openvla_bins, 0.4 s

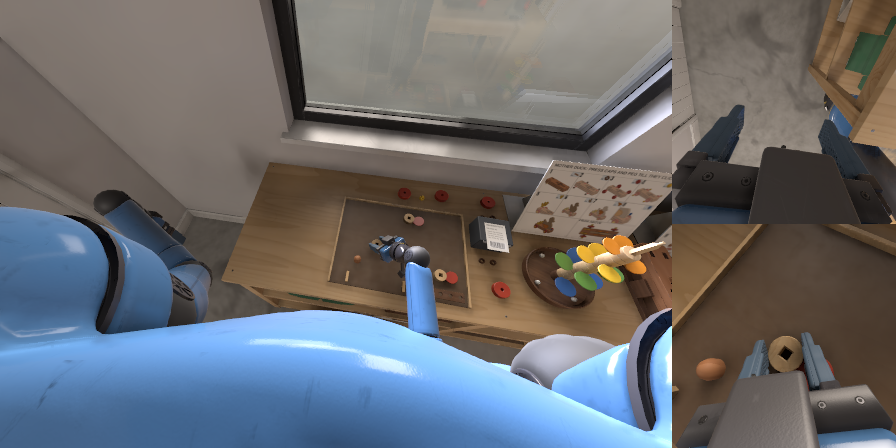R 164 76 888, -37 -13 92, 83 -49 27, 42. L -605 51 806, 0 48 88, 99 13 -7, 94. Base. Camera 1650, 0 -48 -88

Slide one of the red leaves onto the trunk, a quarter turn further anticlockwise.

128 125 123 128 128 128 88 128 128 128 128 128 128 255 128 128 128
